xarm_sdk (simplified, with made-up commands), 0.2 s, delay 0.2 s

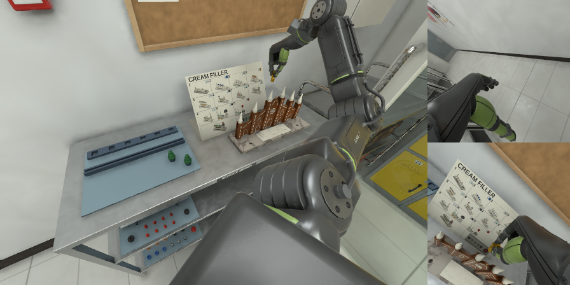R 270 -710 306, 1 1 -100, 94 -33 0, 0, tips 15 38 125, 16 54 126, 6 45 64, -10 42 57, -22 41 52. L 268 482 256, 1 1 -100, -85 -53 -1, 96, tips 15 12 123, 21 -106 124, 4 -106 125, -13 -107 122, -28 -104 102. Base. Head -52 46. Camera 69 -64 565, 43 -55 -72, -79 -61 0
right.set_servo_cartesian([269.5, -709.9, 306.1, 179.8, -0.6, 70.6])
right.set_gripper_position(0)
right.move_thumb(15.0, 37.8, 124.6)
right.move_index(16.2, 54.0, 125.9)
right.move_middle(6.4, 44.9, 64.0)
right.move_ring(-10.5, 42.0, 57.3)
right.move_little(-21.8, 41.2, 52.3)
left.set_servo_cartesian([268.4, 482.1, 255.9, -179.6, 0.1, -58.2])
left.set_gripper_position(850)
left.move_thumb(15.0, 12.0, 123.1)
left.move_index(21.1, -105.7, 124.2)
left.move_middle(4.0, -106.2, 125.3)
left.move_ring(-12.6, -106.9, 121.5)
left.move_little(-28.1, -104.4, 102.2)
base.move(0.0, 0.0, 0.0)
head.move(-52.3, 45.7)

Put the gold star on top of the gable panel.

right.set_servo_cartesian([247.0, -744.2, 267.2, 179.8, 0.1, 64.8])
right.move_thumb(15.9, 45.9, 122.3)
right.move_index(17.3, 46.1, 123.7)
right.move_middle(6.4, 44.9, 63.9)
right.move_ring(-10.7, 42.2, 57.1)
right.move_little(-21.4, 41.2, 52.2)
left.set_servo_cartesian([268.8, 482.2, 255.8, -179.6, 0.1, -58.2])
base.move(0.2, -0.1, 0.0)
